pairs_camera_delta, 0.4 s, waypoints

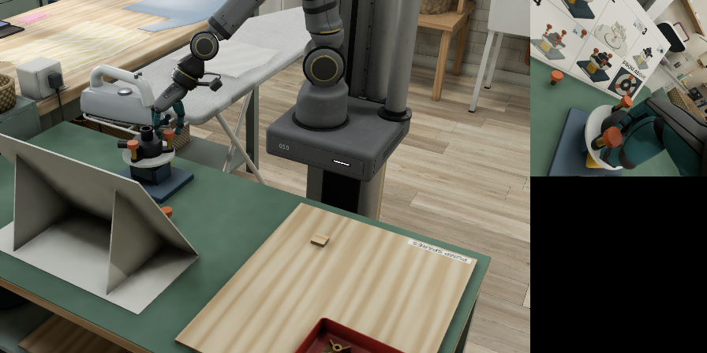R -223 -103 1427, 0 84 54, -87 26 -42, 17, tips 12 18 104, 13 60 106, 6 36 62. Base. Camera 811, 1 -85 -53

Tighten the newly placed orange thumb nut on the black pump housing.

position x=+0 y=+0 z=-2 rotation rx=+0.0 ry=-28.1 rz=-17.9 grip=-1 thumb thumb_x=+0 thumb_y=-1 thumb_z=+0 index index_x=+0 index_y=+0 index_z=+0 middle middle_x=+0 middle_y=+1 middle_z=+0 | base forward=+0 left=+0 turn_left=+0.0
